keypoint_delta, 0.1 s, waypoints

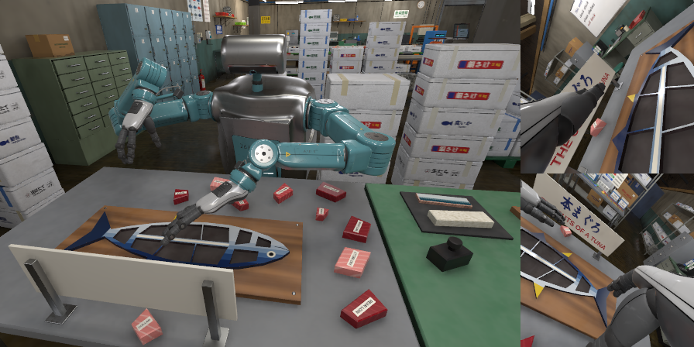R -337 299 696, 0 100 0, -37 0 -93, 96, tips 15 -12 123, 21 106 124, 4 106 125. L -123 414 467, -17 97 -20, 78 25 57, 29, tips 56 -104 74, 27 -143 96, 4 -153 102. Base. Camera 492, -1 48 88, 100 2 0

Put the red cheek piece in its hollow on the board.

R500500500500500500500500500 L500500499504502504495500498t518518512i498509511m500506507 B501500500
